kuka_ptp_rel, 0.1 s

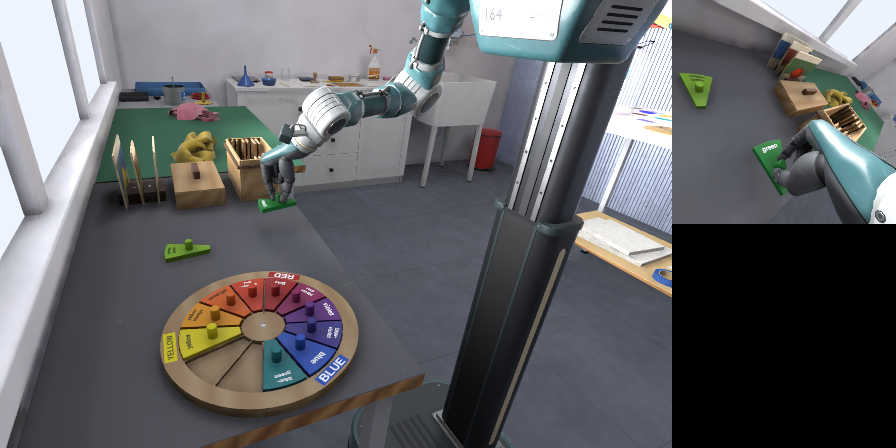R joints -25 36 -7 124 -8 -84 82, 330 -319 73, 1 1 -100, 56 -83 0, 2, tips 15 34 124, 16 58 126, 6 44 69, -10 40 61, -21 40 55. Torso joints 842. Base. Camera 573 451 425, -40 -79 -46, -90 42 6

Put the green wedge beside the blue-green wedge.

PTP_REL {A1 2.65, A2 -0.63, A3 -3.60, A4 0.08, A5 -0.84, A6 -0.27, A7 -1.76}
GRIP(0.0)
